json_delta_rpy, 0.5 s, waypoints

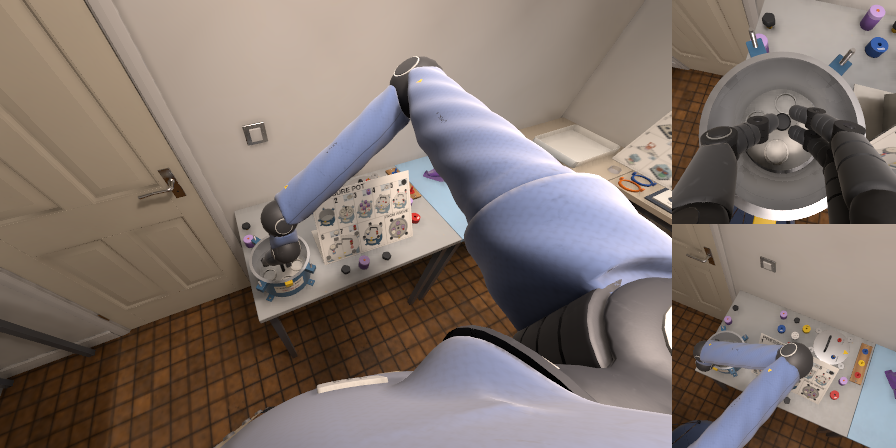R 657 7 137, 52 11 -85, 22 -98 0, 12, tips 0 -18 178, 15 16 178, -15 17 179. Base. Head -19 50. Camera 131 -29 909, 60 -21 -77, -33 -95 0

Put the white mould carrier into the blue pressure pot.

{"arm": {"position": {"x": -1.0, "y": -0.4, "z": 1.4}, "rotation": {"roll": 0.1, "pitch": -0.1, "yaw": 0.0}, "grip": 0.25, "thumb": {"thumb_x": 0.0, "thumb_y": -12.9, "thumb_z": -0.9}, "index": {"index_x": 0.0, "index_y": 14.1, "index_z": 0.0}, "middle": {"middle_x": 0.0, "middle_y": 12.1, "middle_z": -0.9}}, "base": {"forward": -0.1, "left": 0.2, "turn_left": 0.0}, "head": {"pan": 0.1, "tilt": 0.0}}
